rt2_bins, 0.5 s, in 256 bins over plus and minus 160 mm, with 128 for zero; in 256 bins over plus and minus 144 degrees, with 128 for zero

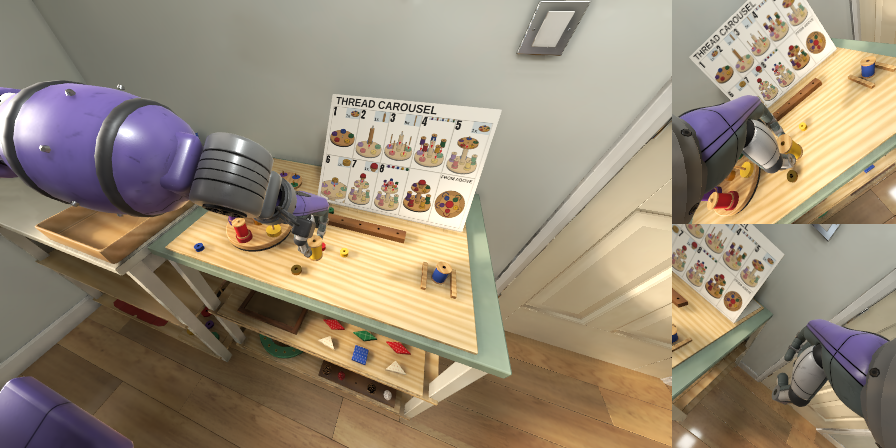R 534 -345 232, 0 0 -100, 99 17 0, 12, tips 17 28 106, 18 66 108, 6 43 74, -10 40 66. L 445 163 118, 0 0 -100, -99 14 0, 14, tips 15 -27 124, 15 -66 125, 7 -44 63, -10 -42 56. Base. Head 20 43. Camera 190 28 437, 69 24 -68, 33 -94 0

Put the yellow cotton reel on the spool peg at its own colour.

0 128 128 128 128 128 128 222 128 128 128 128 128 128 128 128 128 128 128 128 168 217 150 128 128 125 255 128 128 128 128 128 128 128 128 128 128 128 128 128 128 128 128 128
